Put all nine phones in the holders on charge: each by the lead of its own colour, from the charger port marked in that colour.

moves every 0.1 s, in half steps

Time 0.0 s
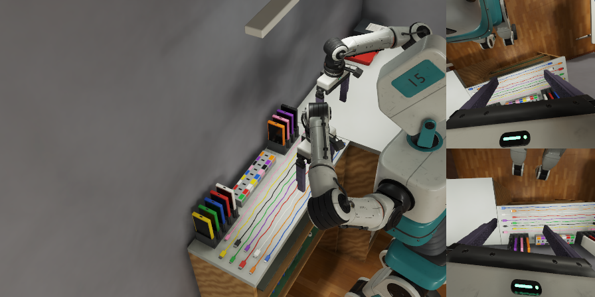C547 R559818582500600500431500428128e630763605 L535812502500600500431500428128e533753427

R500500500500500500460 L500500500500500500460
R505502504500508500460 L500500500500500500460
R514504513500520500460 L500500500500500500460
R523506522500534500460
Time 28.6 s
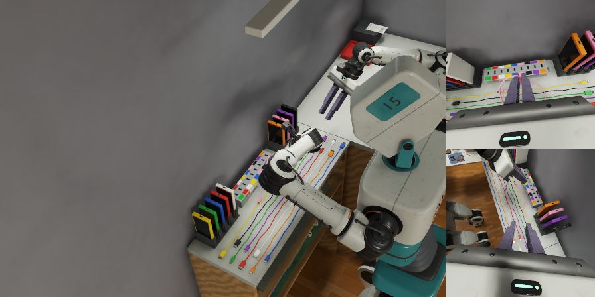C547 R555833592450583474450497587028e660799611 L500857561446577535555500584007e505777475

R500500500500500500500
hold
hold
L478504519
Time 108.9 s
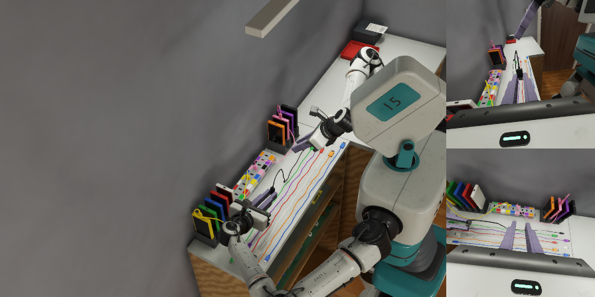C547 R524828548446577536555500583025e586776594 L503845515552528581584499446015e503818395

R468490393e433464407 L534480545540500477500
R468492393e439474403 L526486534530500483500
R467494401500498500500e459466404 L517490521520500490500
R463514437e474480433 L508494511
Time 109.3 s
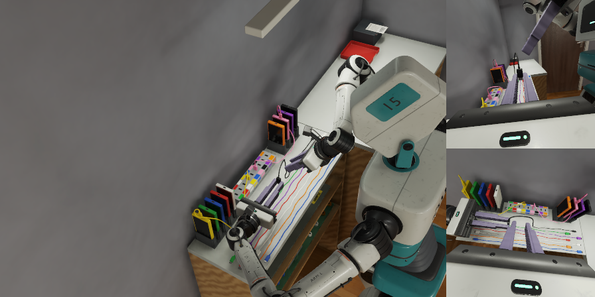C547 R517826525447577536555499583025e574768573 L508841523555501584584500445015e502826399

R459532474
R463538503
R473534512
R479528512
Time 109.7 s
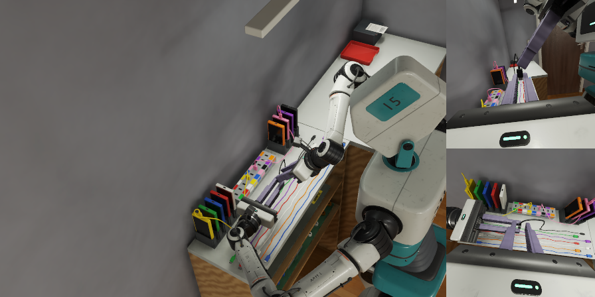C547 R509834523447577536555499584025e570771569 L509841524554500584584500446015e502826400

R483526512
R489516508
R496504503500500500475
hold
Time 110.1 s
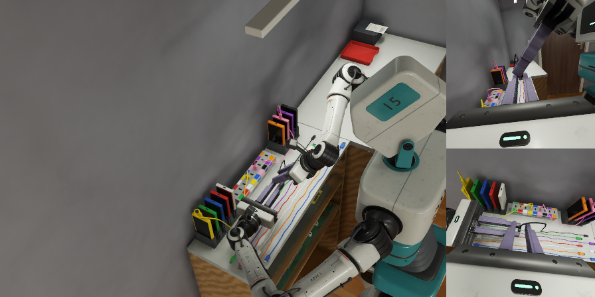C547 R507837525446577535555500584025e569773570 L509841523555501584584500445015e502826399

hold
R500500500
hold
hold
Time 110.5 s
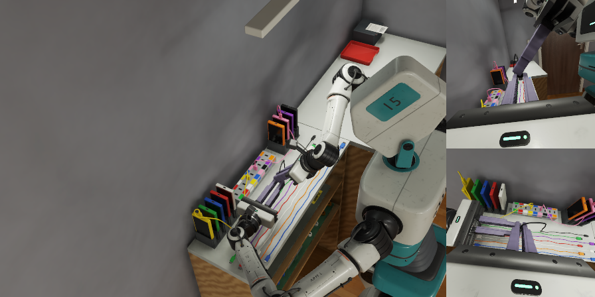C547 R507837524446577535555500584007e569773570 L509841524555501584584500445015e502826400

hold
R502500501500500500500
hold
hold
L498500499501500498513
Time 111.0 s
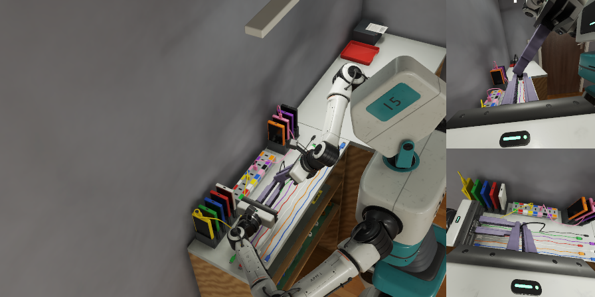C547 R507837524446577535555500584007e569773570 L509841524554501584584500446015e502826399

hold
hold
hold
hold
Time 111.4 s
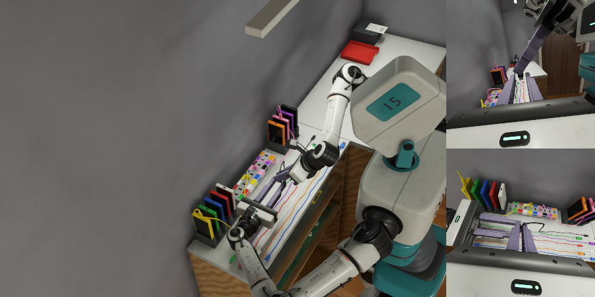C547 R507837524446577535555500584007e569773570 L509841524554500584584500446028e502826400

hold
L498500495
L484500473
R502500505 L468498450497500501500
R512504527 L459496437486494507500
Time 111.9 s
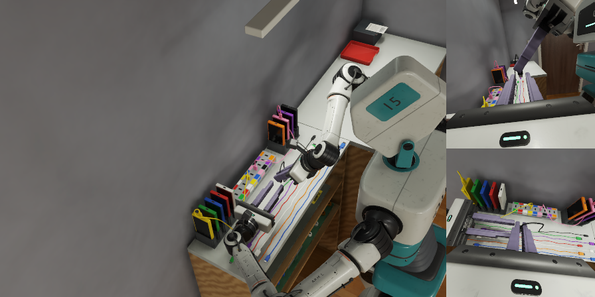C547 R507837525446577535555500584007e569773570 L505841518554501584584499446028e503825396

R524508557 L460492435473486512500
R535512587 L465488442460482515500
R540518604 L471486449452478517500
R524532610 L474486452450478518500
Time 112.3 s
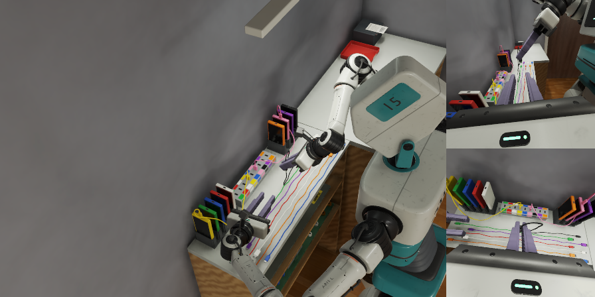C547 R514839542446576535554500584007e579775586 L497839505541530586591496458028e511813384

R500548608e557532573 L474486452450478518500
R470560592e534538549 L472486452450476518500
R451564572e511544529 L470486451450476518500
R454554551e500536515 L471488453452476517500
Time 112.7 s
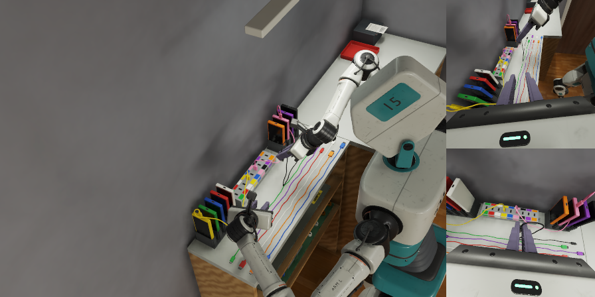C547 R509852562447577535555500584007e587783598 L491835494520565574597497476028e514807381

R464538534 L473490459457478516500
R481518518 L479492468468484512500
L486494478479490508500
L493498490489494504500
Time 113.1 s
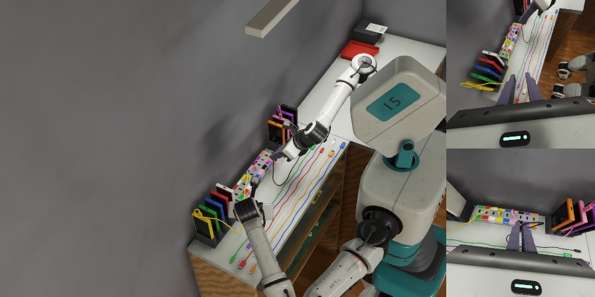C547 R504857567446577535554500584007e587787599 L486833487505582557599502489028e511805384

L499500497
hold
hold
hold
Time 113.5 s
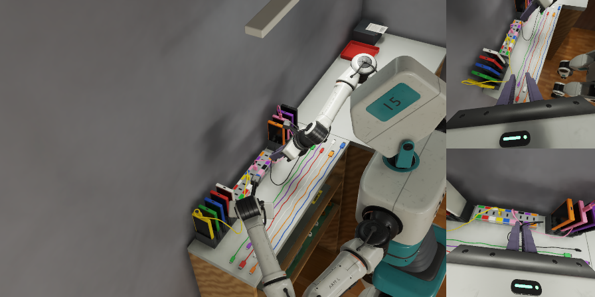C547 R505857567446577535554500584007e587787599 L486833487503583556599503490028e510805384

hold
hold
hold
hold
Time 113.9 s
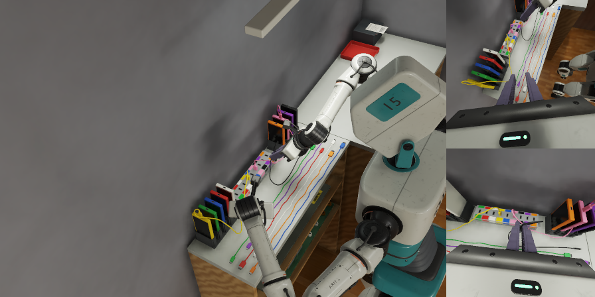C547 R505857567446577535555500584007e587787599 L486833487504583556599503490028e510805384

R475504515
R451510530
R444526536
R449538534
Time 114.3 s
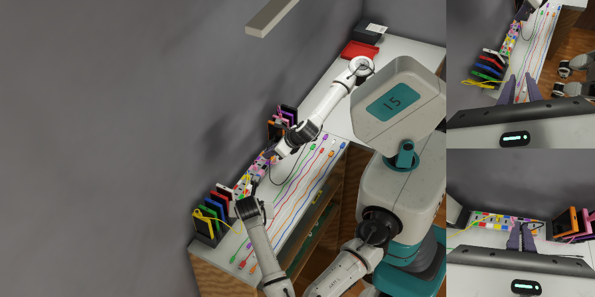C547 R496859572447577535555500584007e585790599 L486833487504583556599503490028e510805384

R461546526
R474548519e488526497
R483540512e491516496
R487528509 L500500500
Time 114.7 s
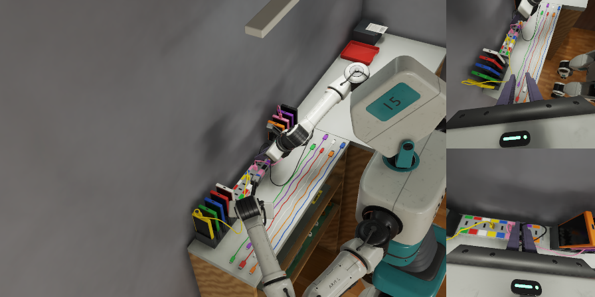C547 R490869576446577535555500584007e582795598 L486833487504583556599503490028e510805384

hold
R497504501
hold
hold
R500502500
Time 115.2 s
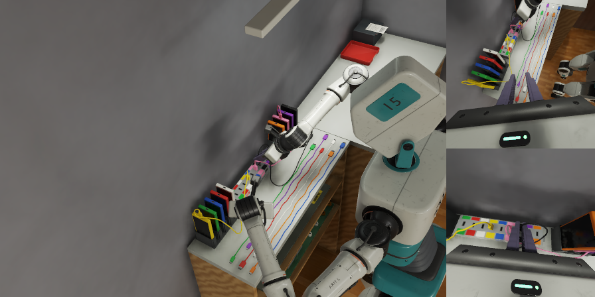C547 R489871577446577535555500584007e582796597 L486833487504583556599503490028e510805384

R502506501
R502510501
R501510498
R503512499
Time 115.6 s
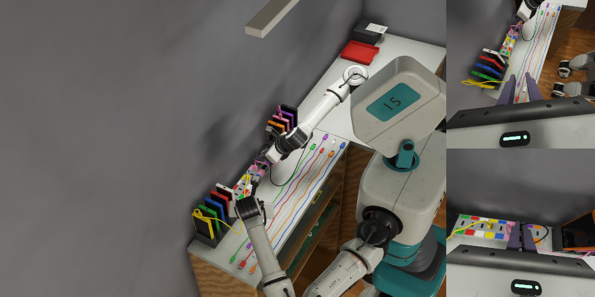C547 R489872577446576535555500584007e581797598 L486833487504583556599503489028e510805384

R503514499
R503518499
R503520499
R504522497
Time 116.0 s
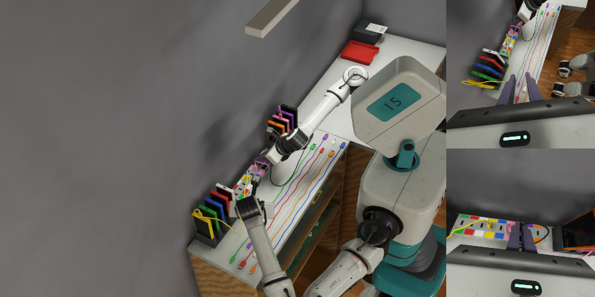C547 R489873577445576536555500584007e581798598 L487833487504583556599503489028e510805384

R505526498
R505530498
R505530498
R506530496
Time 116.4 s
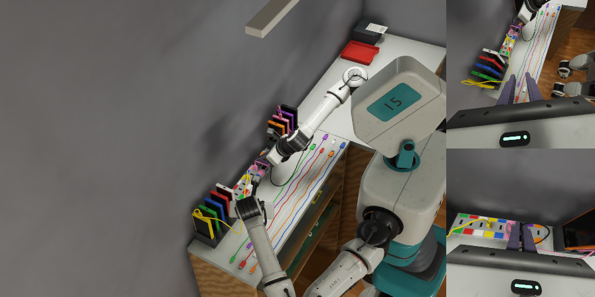C547 R489874577445575536555500584007e581799598 L487833487503583556599503489028e510805384

R508536497
R509540495
R509544495
R500504500497500496500
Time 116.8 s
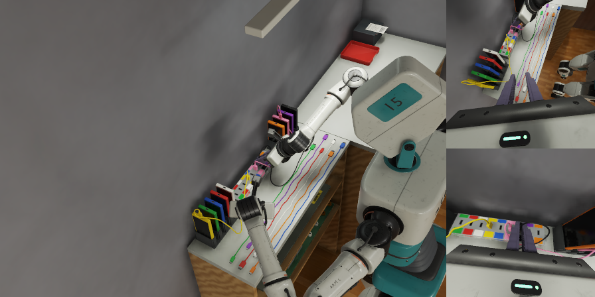C547 R489874577444574537555500584007e581799598 L487833487503583556599503490028e510805384

hold
hold
hold
hold
hold
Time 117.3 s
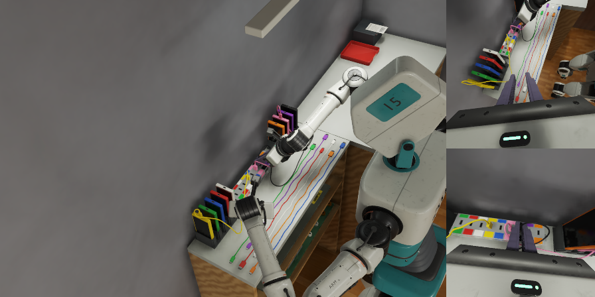C547 R489874577445575536555500584007e581799598 L486833487504583556599503490028e510805384

R503502499497500496510
R503502499498500495509
R503502499499500497500
hold
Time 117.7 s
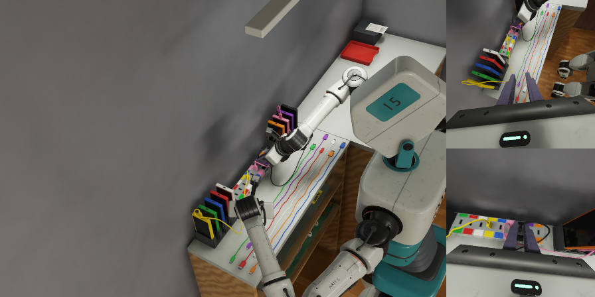C547 R489874577446577535555500584017e581799598 L486833487504583556599503489028e510805384

R500500500
hold
R510488493 L502500505500494500492
R526464481 L508498517502484501500
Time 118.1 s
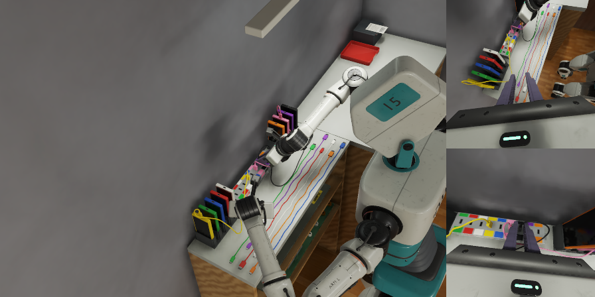C547 R490874577446577535555500584016e582798598 L486833487503583556599503490028e510805385

R544436472 L514496531504472502500
R559418463e523446506 L519496544504462502500
R570410460501498498504e530438507 L524496553504454500500
R575408462502496496500e536438508 L525496556506448501500
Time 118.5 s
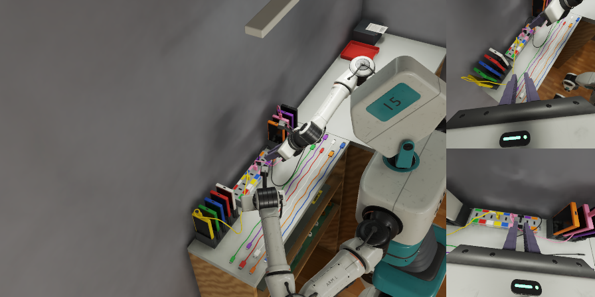C547 R502857569446576535554500584016e587788600 L490833496487582556598503518020e507804388

R585418478502486492500 L526492558506446501500
R598436504504470482500 L526494558506448501500
R604454528505458476500 L525494560506448501500
R601466543504450473500 L523494559506446501500
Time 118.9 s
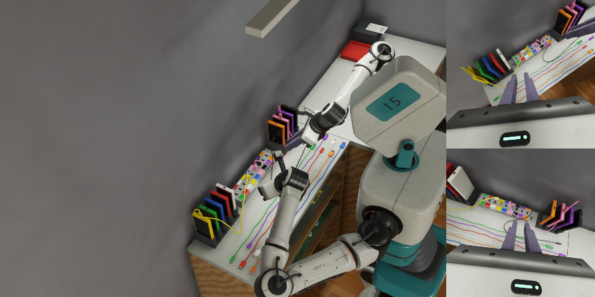C547 R522843568448581526536493593020e606780607 L496831509464579550584503554020e495800407

R592480558505448471500 L523494555506448501500
R579496577506448472500 L523494550506452501500e480454634
R567508593506448472500 L518494542504462500500
R561516601506448472500 L512496530504474500500e503468574
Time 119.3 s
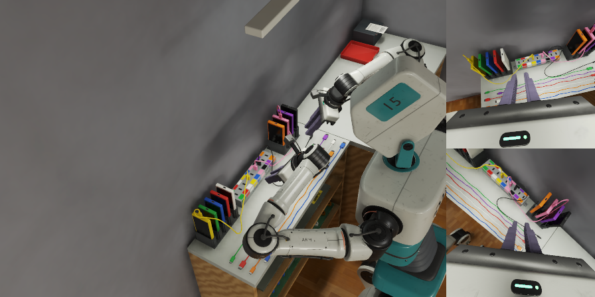C547 R540841584458590511496486599020e633787614 L501830520448577538560501580020e490791435

R558518602506448472500 L506500516502484501500e505476542
R558518602506448472500 L502500505e501490516
R554524598506448472500
R543536593508448473500 L500500500501500498500
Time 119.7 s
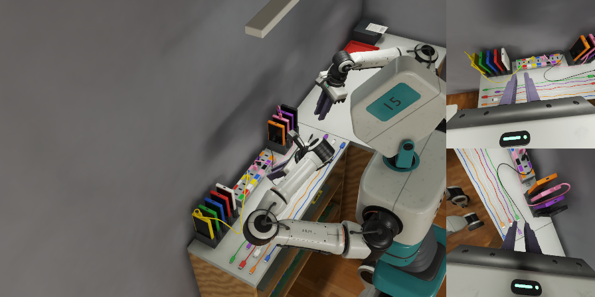C547 R553845606475597501456487589020e643793615 L502830522445576535555501584020e491788441

R526556582508448473500e474504503
R507580570509448471500e454502505
R494594557509452476500
R489600543507458479500
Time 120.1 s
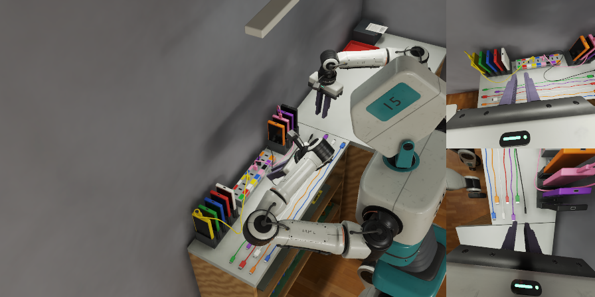C547 R556861621494600500425496566020e635795616 L502830522446576535554500584020e491788441

R491590529505470485500
R493570515503486493500
R498544504503496499500
R500520500
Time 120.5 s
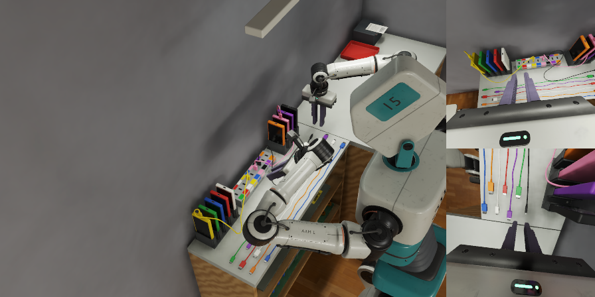C547 R555875625502600501416501555020e628800617 L502830522446576535554500584020e491789441

hold
R498500499
hold
hold
R485516491499502502500
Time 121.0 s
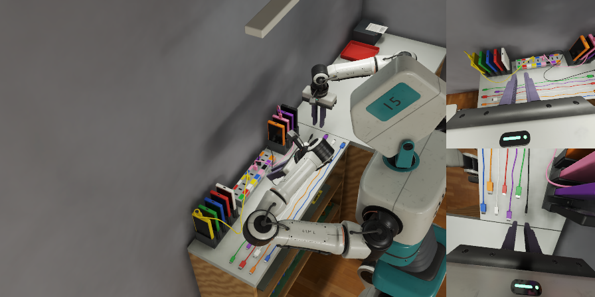C547 R555877625501600501416500555020e628800617 L502830522446576535554500584020e491789441

R472532485499504502500
R472538485499504502500
R477536487499504502500
R487534494
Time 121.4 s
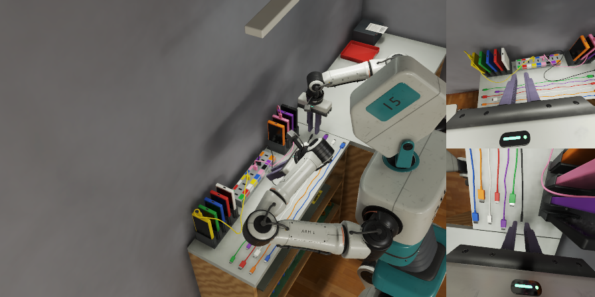C547 R549884622500600501418500557020e623802616 L502830522446576535554500584020e491789441

R495530497
R498516499e494500499
hold
hold
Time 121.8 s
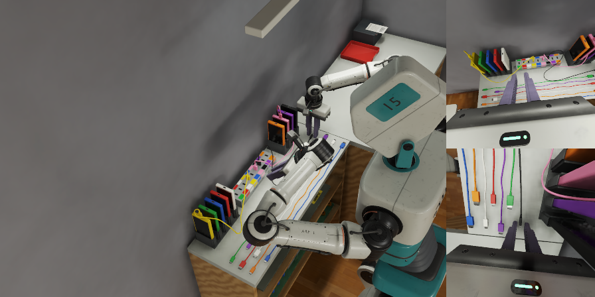C547 R548888622500600501418500557020e621803616 L502830522446576535554500584020e491789441

R500500500
R500500500500500500480
hold
R500500500
hold
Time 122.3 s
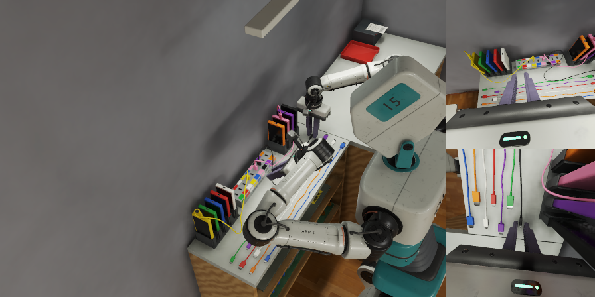C547 R548888621500600501418500557006e621803616 L502830522446576535554500584020e491789441

hold
hold
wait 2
R500470500
R504440497496500503500
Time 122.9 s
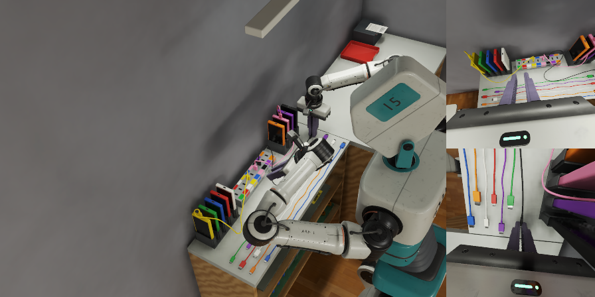C547 R548886622500600501418500557006e622802616 L502830522446576535554500584020e491789441

R514412484488500508500
R524400472478500514500 L502500501500502500505
R524398458469498519500 L506498507500512500500
R517406444463498523500 L513498515500522500500
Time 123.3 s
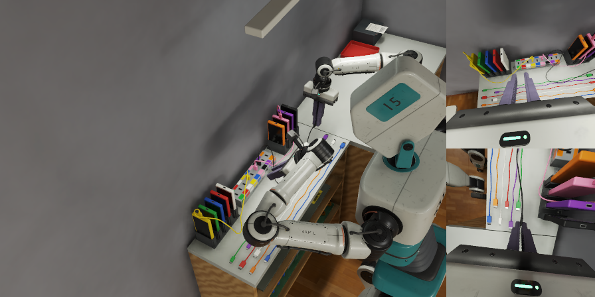C547 R552865616489599487418499557006e634799617 L502829522447576537558500582020e491789440

R497430430457498526500e554502497 L519498522500536500500
R481454423453498529500 L525496527500546500500
R468470417453500529500 L527494532500552500500
R465476415453500529500 L528494535500554500500
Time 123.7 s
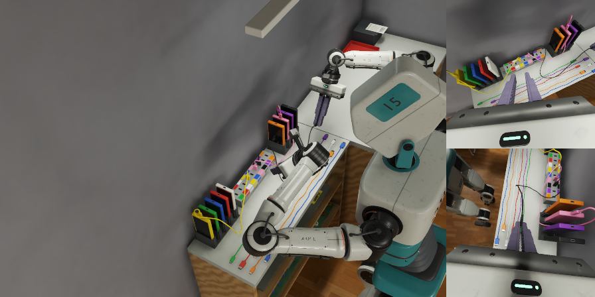C547 R549854600470585456417500556006e643801616 L507829528461576552580500560025e490793434

R465478415453498531500 L529494533500554500500
R464478417453498531500 L529494533500554500500
R464478417453500531500 L528494535500554500500e498518486
R464478417453500531500 L529494533500556500500e497518492
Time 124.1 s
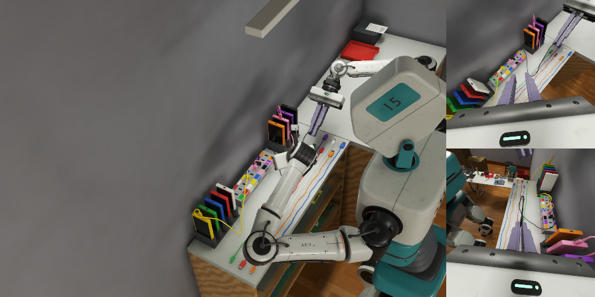C547 R541849581454556431417501555006e646807616 L513827535485577562597500523025e490797430

R464478417454500532500 L529496533500556500500e497520507
R464480417455500530500 L529496533500554500500e496518518
R467480423456500528500 L529494533502554501500
R470480431461500526500 L529494533502556501500
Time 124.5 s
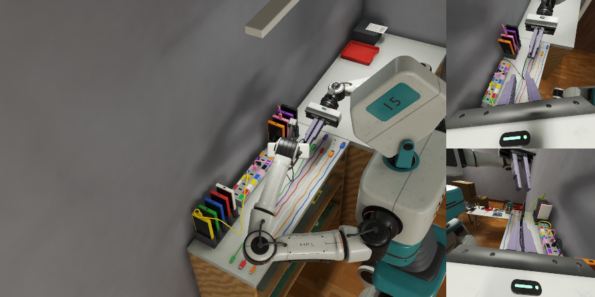C547 R533844564446519418416500555006e643815616 L520826542511577563598500482025e489801433

R478486448471500520500 L529496533500556500500
R487492467481500513500 L528498535500552500500
R494496484490500507500 L530516540500536500500
L531532543500520500500
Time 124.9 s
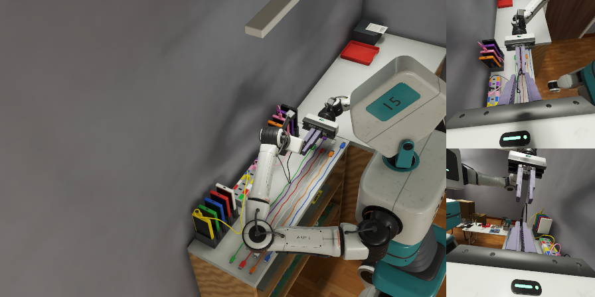C547 R530842556445500417417500555006e639822615 L526827550534577555586499448025e489805446

L525538536
L518536528
L516530523502500501500
L513526519
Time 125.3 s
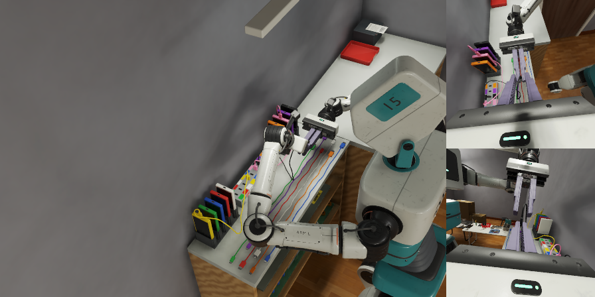C547 R530842556445500417417500555006e639822615 L531835557535577553584500445025e490808452

L506516511
L501506503500500500475
hold
hold
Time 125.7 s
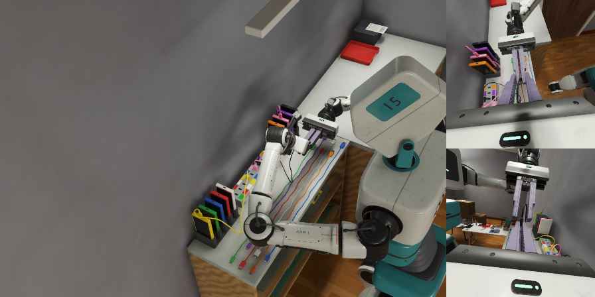C547 R530842556445500417417500555006e639822615 L532837558535577554583500445020e490809453

hold
hold
hold
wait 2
R500500500500500500513
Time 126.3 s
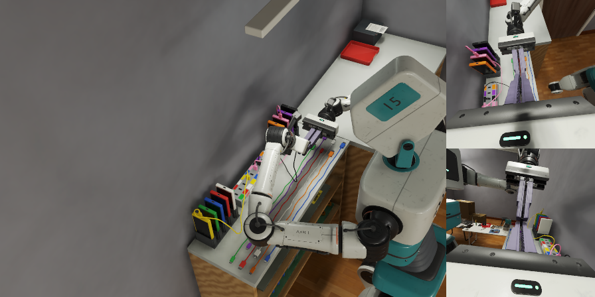C547 R530842556445500417417500555006e639822615 L532837558535577554584500445006e490809453

hold
hold
hold
R506500507e504490502
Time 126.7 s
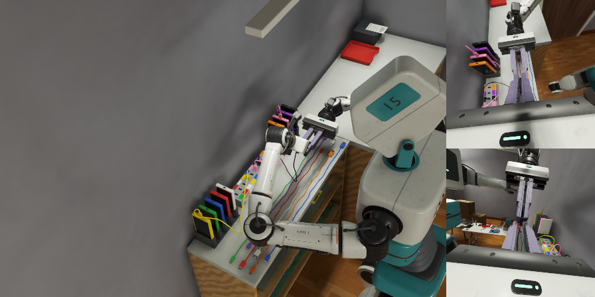C547 R530842556445500417417500555019e639822615 L532837558535577554584500445006e490809453

R514500522
R517498530 L500500500500494500500
R518500528 L500500500500482500500
R513500519 L498500499500470500500
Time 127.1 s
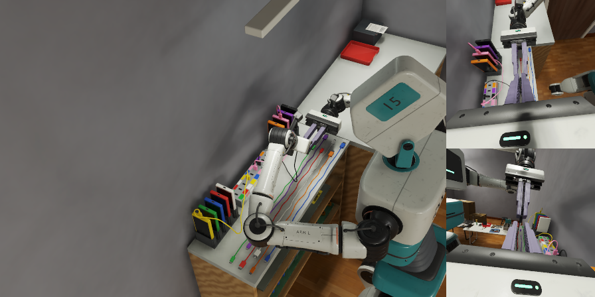C547 R533842561445501417417500555019e642820615 L532837558530577557588500453006e490809452

L498498499500458500500
L496498500500450500500
L496500500500446500500
L496500500500446500500
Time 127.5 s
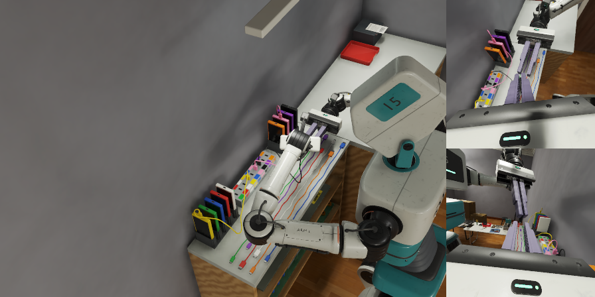C547 R534842562445500417417500555019e643820615 L531837558507577564599500488006e490803451

L496500498500446500500
L496500498500444500500
L498500499500444500500
L497500501500444500500
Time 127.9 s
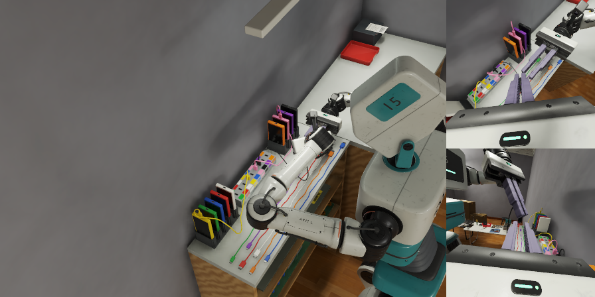C547 R534842562445500417417500555019e643820615 L530837558484576563597501524006e492797460

L496500500500444500500
L495502497501444498500e533468566
L496500498501446498500
L496500498498448499500
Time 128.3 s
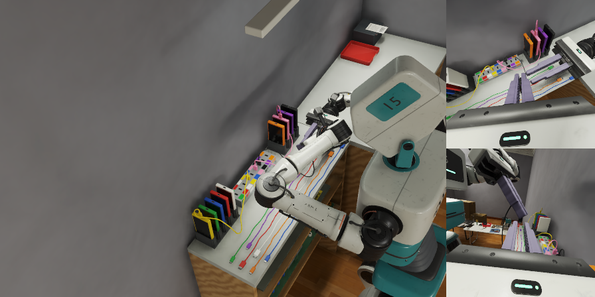C547 R534842562445500417417500555019e643820615 L529837558461576551579500561006e499790474

L498500499498450499500e541478559
L498500499500460500500e540466543
L498500499500472500500e531460523
L498500499500484500500e521468512
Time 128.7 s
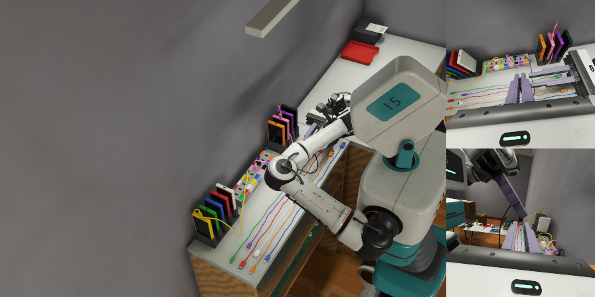C547 R534842562445500417417500555019e643820615 L529837558447577537557500582006e508784484

hold
L500500500500498500500
hold
hold
hold
